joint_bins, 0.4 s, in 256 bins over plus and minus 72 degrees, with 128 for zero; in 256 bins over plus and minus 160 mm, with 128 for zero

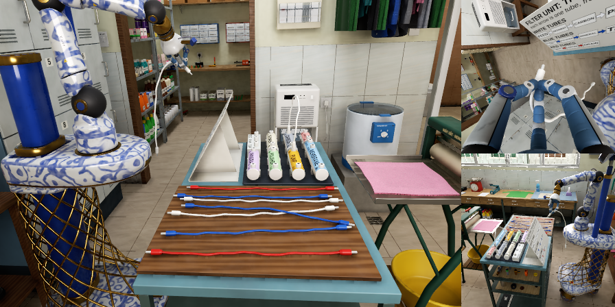R joints 1 -18 17 122 48 62 128, 334 259 1218, 14 65 -75, -60 -54 -59, 0, tips 0 -8 148, 5 3 146, -7 6 148. Torso joints 563. Base. Camera 690 -1009 1345, -13 92 -37, 99 12 -4

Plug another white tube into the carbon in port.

128 128 128 128 128 128 128 0 128 128 128 128 128 128 128 128 128 128 127 142 128
